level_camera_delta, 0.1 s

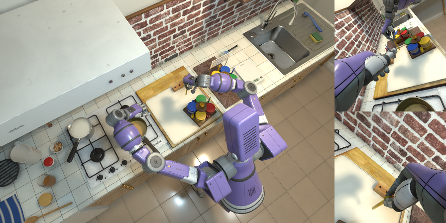R 141 1195 691, 1 100 0, -64 1 77, 0, tips 15 37 124, 17 51 125, 6 45 63, -11 42 56. L -158 1112 446, 8 100 5, -64 9 -77, 0, tips 65 -95 80, 23 -80 105, 5 -84 111, -13 -79 106. Base. Camera 1411, 1 92 40, 100 -1 0

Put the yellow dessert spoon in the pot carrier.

R516493453499500499500t502512496i502489496m500500500r500500500 L500500500t500500500i500499500m500499500r500500500
